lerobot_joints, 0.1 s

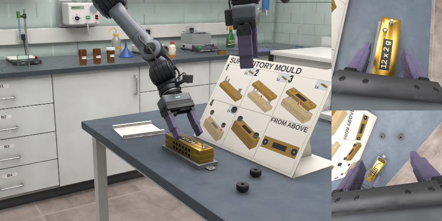R joints 7 99 -38 124 -52 -12 -16, 315 -468 316, 14 -1 -99, -74 -67 -10, 94. L joints 41 -4 -107 57 -15 -7 -136, 305 -233 73, 1 -68 -73, -100 -1 0, 64. Torso joints 723. Base. Camera -338 -1195 438, 49 83 -25, 86 -51 0
{"right_j1.pos": 7.4, "right_j2.pos": 99.5, "right_j3.pos": -37.5, "right_j4.pos": 123.6, "right_j5.pos": -52.5, "right_j6.pos": -12.0, "right_j7.pos": -15.6, "right_grip.pos": 100, "left_j1.pos": 40.6, "left_j2.pos": -4.3, "left_j3.pos": -107.0, "left_j4.pos": 57.3, "left_j5.pos": -15.5, "left_j6.pos": -6.6, "left_j7.pos": -135.7, "left_grip.pos": 68, "t1.pos": 722.5, "forward.pos": 0.0, "left.pos": 0.0, "turn_left.pos": 0.0}

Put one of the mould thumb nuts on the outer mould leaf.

{"right_j1.pos": 7.4, "right_j2.pos": 99.5, "right_j3.pos": -37.5, "right_j4.pos": 123.7, "right_j5.pos": -52.5, "right_j6.pos": -12.0, "right_j7.pos": -15.6, "right_grip.pos": 100, "left_j1.pos": 40.8, "left_j2.pos": 3.9, "left_j3.pos": -104.7, "left_j4.pos": 72.6, "left_j5.pos": -12.6, "left_j6.pos": -18.3, "left_j7.pos": -131.5, "left_grip.pos": 68, "t1.pos": 722.5, "forward.pos": 0.0, "left.pos": 0.0, "turn_left.pos": 0.0}
